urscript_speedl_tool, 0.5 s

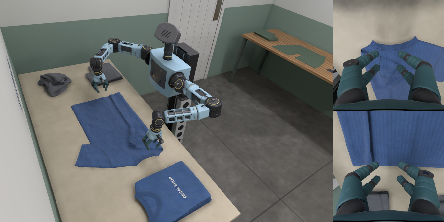R -368 1027 1421, 7 100 5, -83 9 -55, 39, tips 19 -28 131, 19 28 131, -19 28 131, -19 -28 131. L 32 1039 923, -9 100 1, -87 -7 -49, 40, tips 19 28 131, 19 -28 131, -19 -28 131, -19 28 131. Base. Camera 1148, 7 64 77, 99 -12 0

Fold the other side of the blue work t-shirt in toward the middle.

speedl(in_tool([0.000, 0.000, 0.000, 0.00, 0.00, 0.00]), a=5) # right
rq_move(165) # right
set_thumb([0.000, 0.000, 0.000]) # right
set_index([0.000, 0.000, 0.000]) # right
set_middle([0.000, 0.000, 0.000]) # right
set_ring([0.000, 0.000, 0.000]) # right
speedl(in_tool([-0.156, 0.008, 0.039, 0.09, -0.03, 0.49]), a=5) # left
rq_move(165) # left
set_thumb([0.000, 0.000, 0.000]) # left
set_index([0.000, 0.000, 0.000]) # left
set_middle([0.000, 0.000, 0.000]) # left
set_ring([0.000, 0.000, 0.000]) # left
set_base([0.000, 0.000, 0.000])
